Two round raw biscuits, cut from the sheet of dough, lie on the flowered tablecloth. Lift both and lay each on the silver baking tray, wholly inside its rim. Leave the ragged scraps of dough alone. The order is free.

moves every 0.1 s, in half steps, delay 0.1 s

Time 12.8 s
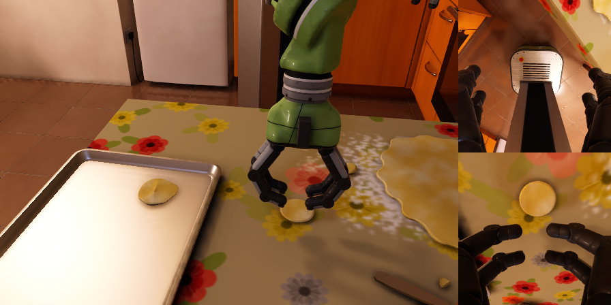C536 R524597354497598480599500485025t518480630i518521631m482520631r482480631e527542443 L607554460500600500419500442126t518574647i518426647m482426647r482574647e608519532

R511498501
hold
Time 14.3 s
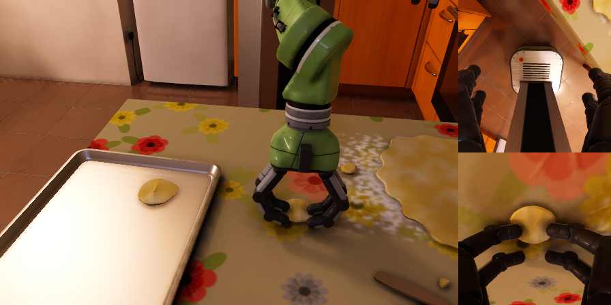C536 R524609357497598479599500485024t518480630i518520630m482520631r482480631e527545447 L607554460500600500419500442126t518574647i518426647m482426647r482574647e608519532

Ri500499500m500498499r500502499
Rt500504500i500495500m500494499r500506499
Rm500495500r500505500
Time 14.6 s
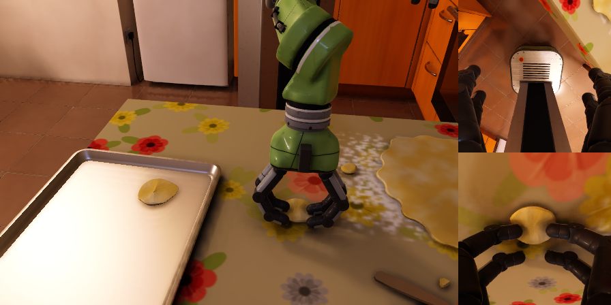C536 R524609357497598479599500485024t518480630i518520630m482519631r482481631e527545447 L607554460500600500419500442126t518574647i518426647m482426647r482574647e608519532

Ri500495500m500495500r500505500
Rt500503500i500495500m500495500r500505500
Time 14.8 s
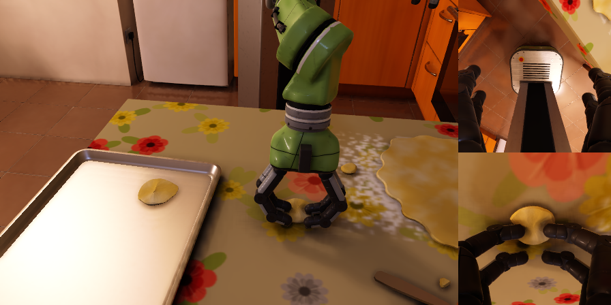C536 R524609357497598479599500485017t518483630i518516630m482515631r482485631e527545447 L607554460500600500419500442126t518574647i518426647m482426647r482574647e608519532

Rt500503501m500495500r500505500
Rt500503501i500496501m500495500r500505500
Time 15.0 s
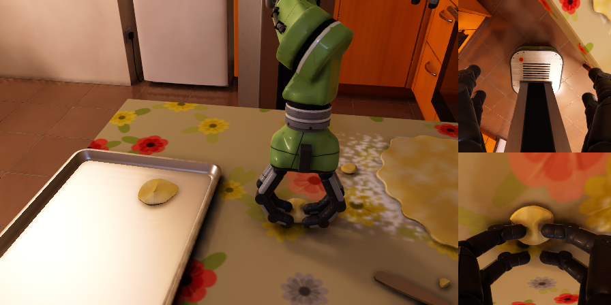C536 R524609357497598479599500485013t518485630i518514630m482512631r482488631e527545447 L607554460500600500419500442126t518574647i518426647m482426647r482574647e608519532

Rt500504500i500496500m500495500r500505500
Rt500504500i500495500m500495500r500505500
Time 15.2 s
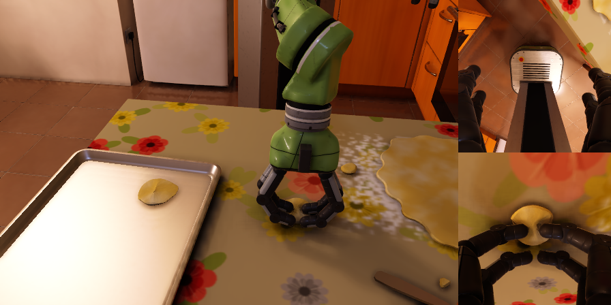C536 R524609357497598479599500485009t518487631i518512631m482509631r482491631e527545447 L607554460500600500419500442126t518574647i518426647m482426647r482574647e608519532

Rt500504500i500495500m500495500r500505500
Rt500504500i500495500m500495500r500505500
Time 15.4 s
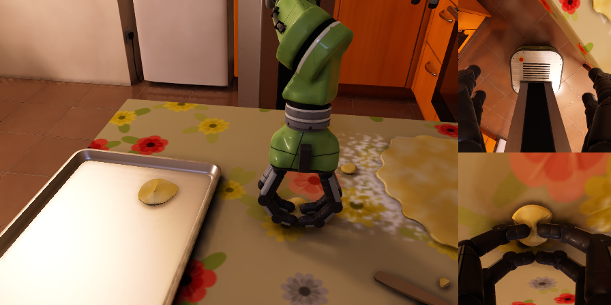C536 R524609357497598479599500485004t518489630i518510630m482507631r482493631e527545447 L607554460500600500419500442126t518574647i518426647m482426647r482574647e608519532

Rt500504500i500495500m500494499r500506499
Rt500504500i500495500m500494499r500506499
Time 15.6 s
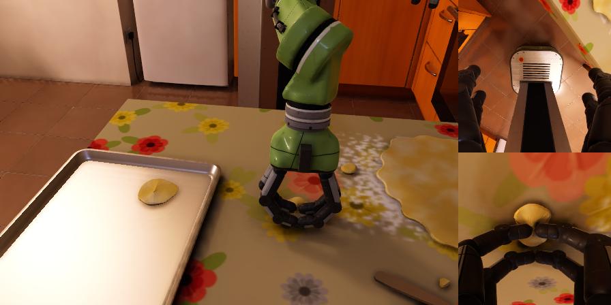C536 R524609357497598479599500485001t518491631i518508630m482506632r482494632e527545447 L607554460500600500419500442126t518574647i518426647m482426647r482574647e608519532

Rt500505500i500495500
Rt500501499i500498499m500496497r500504497
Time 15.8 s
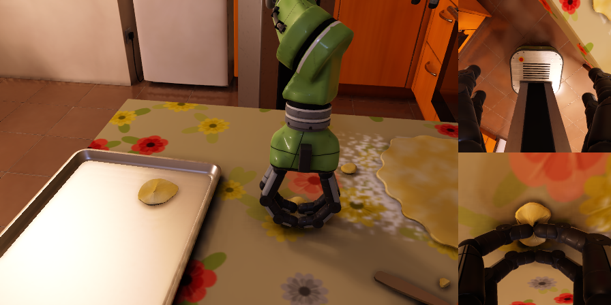C536 R524609357497598479599500485000t518492631i518507631m482506633r482494633e527545447 L607554460500600500419500442126t518574647i518426647m482426647r482574647e608519532

Rt500503498i500494497m500492495r500508495
hold
R500490502t500504498
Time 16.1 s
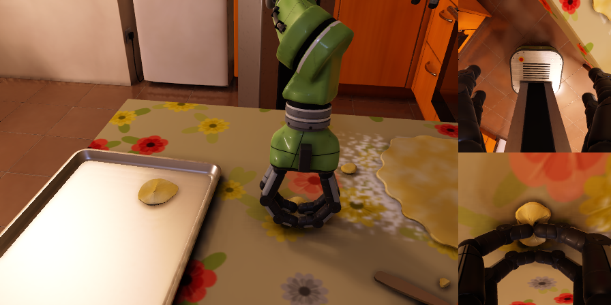C536 R524609357497598480599500485000t518492631i518507631m482506632r482494632e527545447 L607554460500600500419500442126t518574647i518426647m482426647r482574647e608519532

R499474502
R492448500
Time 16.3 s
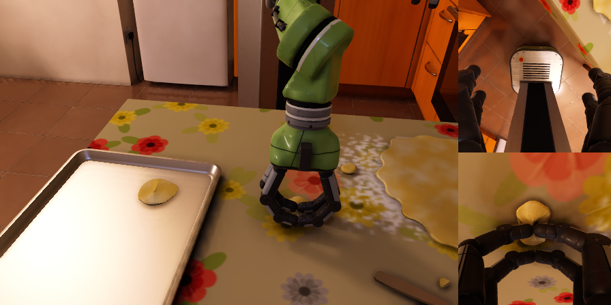C536 R524607357497598480599500485000t518492631i518507631m482506632r482494632e527544447 L607554460500600500419500442126t518574647i518426647m482426647r482574647e608519532

R481424497
R452432492
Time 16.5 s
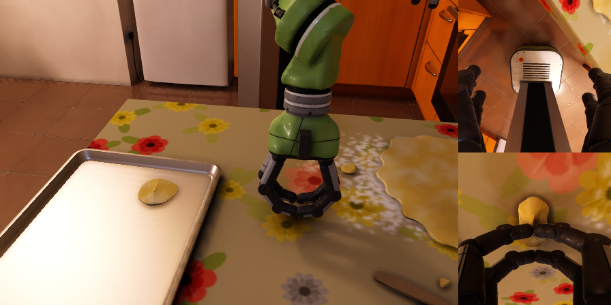C536 R523601356497598479599500485000t518492631i518507631m482506632r482494632e527544447 L607554460500600500419500442126t518574647i518426647m482426647r482574647e608519532

R419458483
R398482479
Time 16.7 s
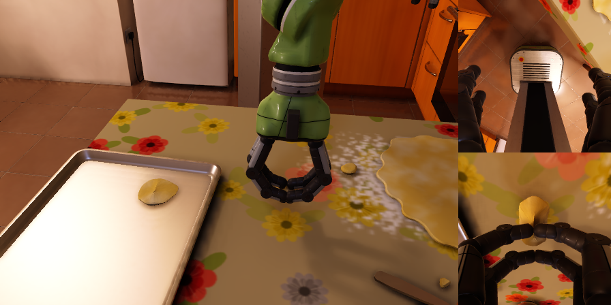C536 R514594355497598479599500485000t518492631i518507631m482506632r482494632e524542444 L607554460500600500419500442126t518574647i518426647m482426647r482574647e608519532

R391492476
R389498479
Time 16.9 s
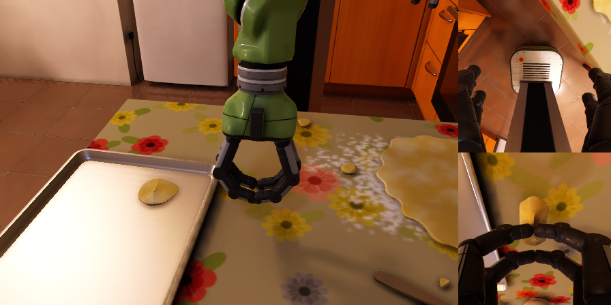C536 R506594353498598479599499485000t518492631i518507631m482506632r482494632e522541442 L607554460500600500419500442126t518574647i518426647m482426647r482574647e608519532

R389498479
R391496478
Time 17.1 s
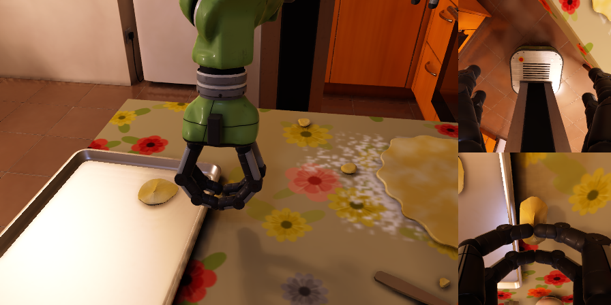C536 R491594349498598480599499485000t518492631i518507631m482506632r482494632e515537436 L607554460500600500419500442126t518574647i518426647m482426647r482574647e608519532

R394496480
R398508481
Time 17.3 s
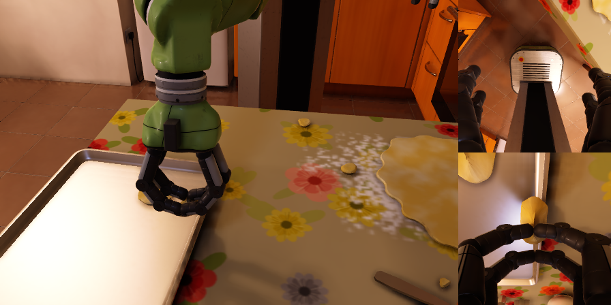C536 R479594346498598480599499485000t518492631i518507631m482506632r482494632e510534431 L607554460500600500419500442126t518574647i518426647m482426647r482574647e608519532

R409526482
R439544489
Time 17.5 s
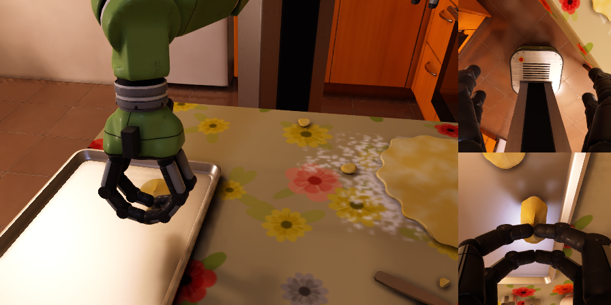C536 R469597344498598480599499485000t518492631i518507631m482506632r482494632e504530426 L607554460500600500419500442126t518574647i518426647m482426647r482574647e608519532

R472554497
R494550501
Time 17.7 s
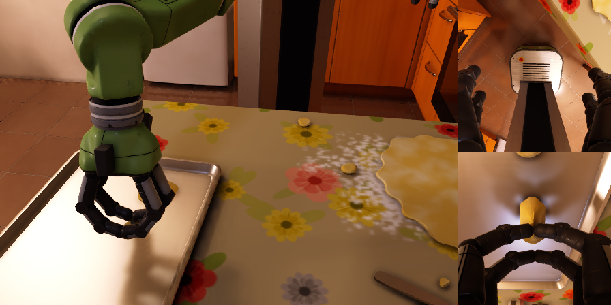C536 R465603343498598480599499485000t518492631i518507631m482506632r482494632e501528424 L607554460500600500419500442126t518574647i518426647m482426647r482574647e608519532

R502534501
R503516503
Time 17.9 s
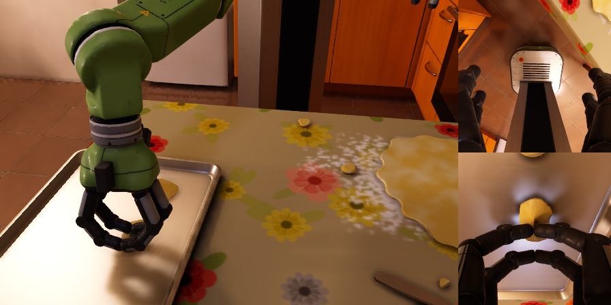C536 R465607343497598480599500485000t518492631i518507631m482506632r482494632e501527423 L607554460500600500419500442126t518574647i518426647m482426647r482574647e608519532

R503504503
R501502504
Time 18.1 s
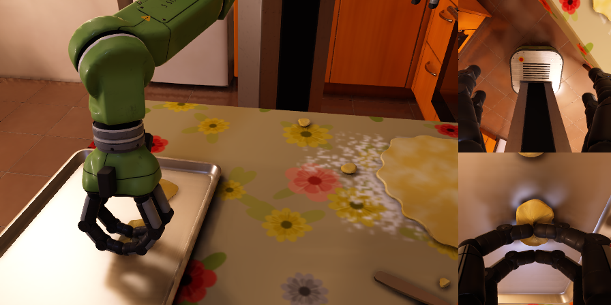C536 R465607343497598479599500485000t518492631i518506631m482506632r482494632e501527423 L607554460500600500419500442126t518574647i518426647m482426647r482574647e608519532

hold
hold
Rt500501499i500498498m500495497r500505497
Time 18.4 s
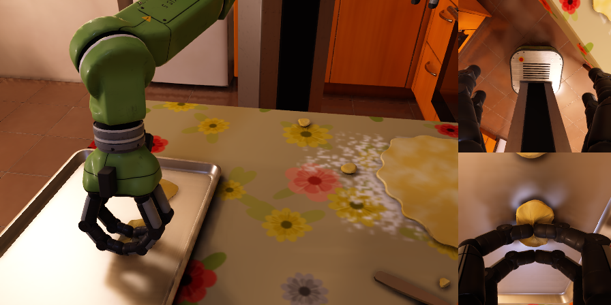C536 R465608343497598479599500485000t518492631i518506631m482506632r482494632e501527423 L607554460500600500419500442126t518574647i518426647m482426647r482574647e608519532

Rt500495499i500505499m500504498r500496498
Rt500489500i500512500m500513498r500488498
Rt500488501i500513501m500514499r500486499
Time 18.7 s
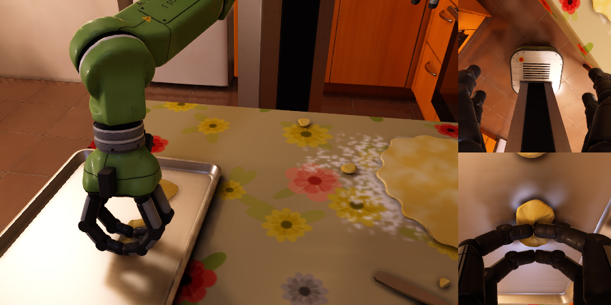C536 R465608343497598479599500485002t518490630i518508630m482507631r482493631e501528423 L607554460500600500419500442126t518574647i518426647m482426647r482574647e608519532

Rt500490501i500513501r500489500
Rt500493501i500510501
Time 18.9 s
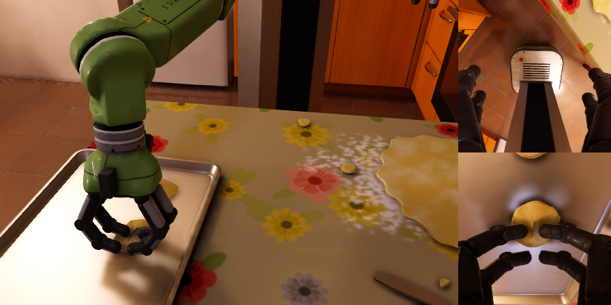C536 R465608343497598479599500485018t518482630i518516630m482517631r482483631e501528423 L607554460500600500419500442126t518574647i518426647m482426647r482574647e608519532

Rt500495501i500508501
hold
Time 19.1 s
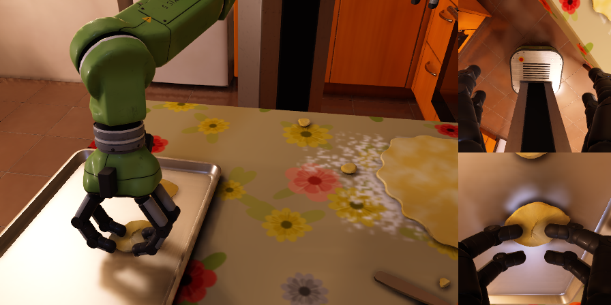C536 R465608343497598479599500485026t518479630i518521630m482520631r482480631e501528423 L607554460500600500419500442126t518574647i518426647m482426647r482574647e608519532

hold
Rt500499500
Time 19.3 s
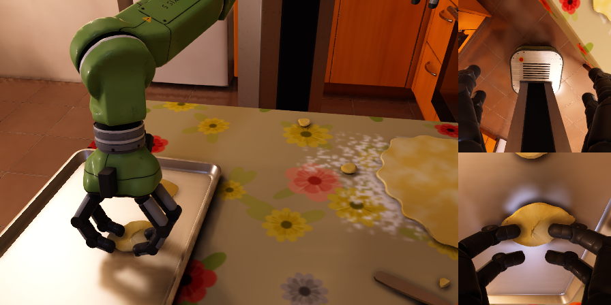C536 R465608343497598479599500485030t518477631i518523630m482520631r482480631e501528423 L607554460500600500419500442126t518574647i518426647m482426647r482574647e608519532

R500490502i500501501
R500480502i500503501
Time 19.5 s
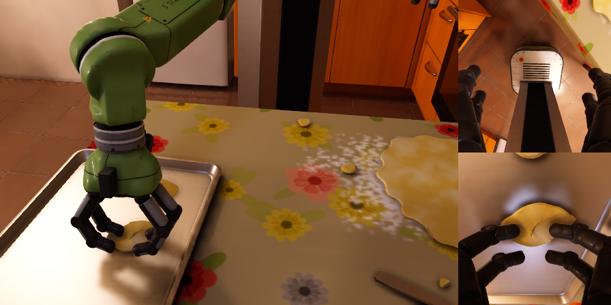C536 R465608343497598480599500485031t518477631i518524630m482520631r482480631e501528423 L607554460500600500419500442126t518574647i518426647m482426647r482574647e608519532

R500480502t500504499i500497498m500496498r500504498
R500488502t500507498i500491496m500491496r500508496
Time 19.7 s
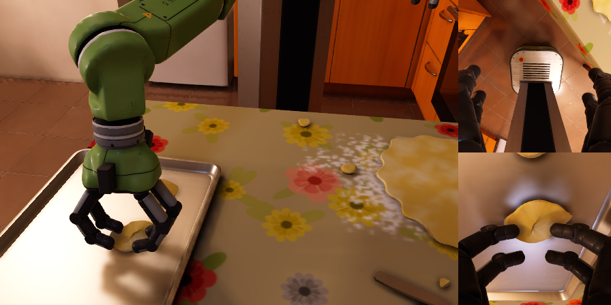C536 R465605343497598479599500485032t518477630i518525631m482520631r482480630e501528424 L607554460500600500419500442126t518574647i518426647m482426647r482574647e608519532

Rt500502500i500496500m500501500r500499500
hold
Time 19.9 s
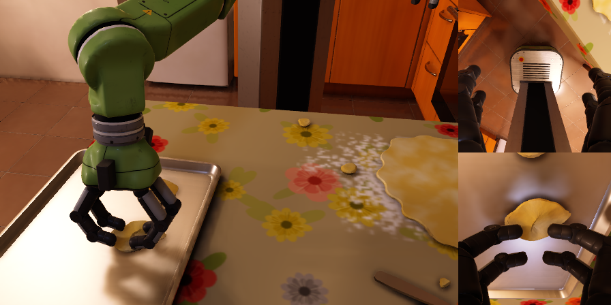C536 R465605343497598479599500485022t518482629i518519629m482515629r482485628e501528424 L607554460500600500419500442126t518574647i518426647m482426647r482574647e608519532

Rt500497501i500502502m500506502r500494502
R500486502t500493501i500507501m500509501r500491501
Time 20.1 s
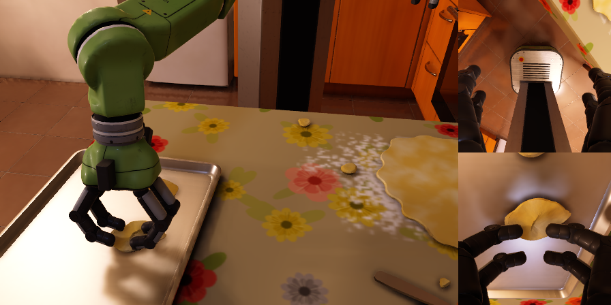C536 R465605343497598479599500485025t518480630i518520630m482519630r482481630e501528424 L607554460500600500419500442126t518574647i518426647m482426647r482574647e608519532

R501470504t500488501i500512501m500513501r500487501
R502446514t500486506i500516508m500517508r500484508
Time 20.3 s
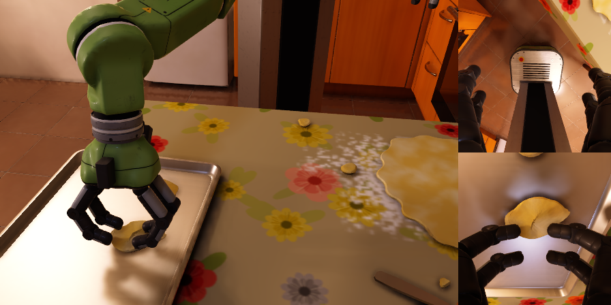C536 R465602343497598479599500485036t518474631i518526631m482526631r482474631e502528425 L607554460500600500419500442126t518574647i518426647m482426647r482574647e608519532

R505424530t500486512i500516514m500516514r500486514
R509422553t500490512i500511512m500512512r500489512
